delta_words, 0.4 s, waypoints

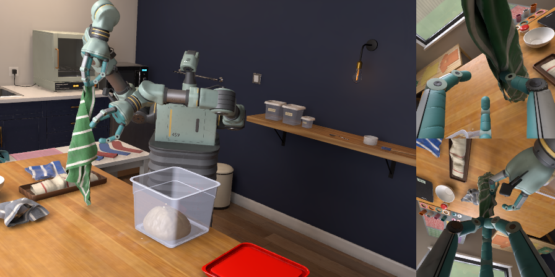R -388 214 1428, -18 97 -18, 59 -4 -81, 0, tips 0 -9 146, 4 1 143, -6 6 145. L -352 370 1392, -64 51 -57, -67 0 74, 60, tips 0 38 146, 33 -19 146, -33 -19 146. Base. Camera 1579, 2 25 97, 100 -9 0

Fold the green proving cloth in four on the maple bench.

R right 0t500509495i492497496m509492494 L right 0 open 1t500500500i500500500m500500500
